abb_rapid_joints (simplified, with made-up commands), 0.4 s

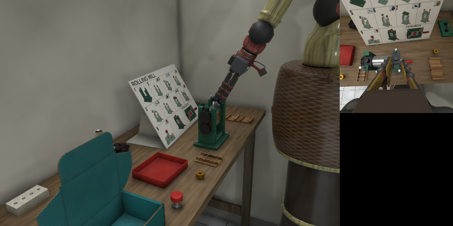R joints -30 -53 95 109 -80 14 104, 375 124 183, 49 1 -87, 3 -100 0, 27. Torso joints 383. Camera -4 1128 490, 50 -80 -33, -85 -52 -5
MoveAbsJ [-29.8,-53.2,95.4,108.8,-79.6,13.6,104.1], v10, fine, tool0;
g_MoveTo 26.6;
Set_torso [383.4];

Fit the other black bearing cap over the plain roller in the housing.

MoveAbsJ [-29.7,-47.3,96.3,107.0,-101.1,13.5,126.2], v60, fine, tool0;
g_MoveTo 13.8;
Set_torso [385.9];
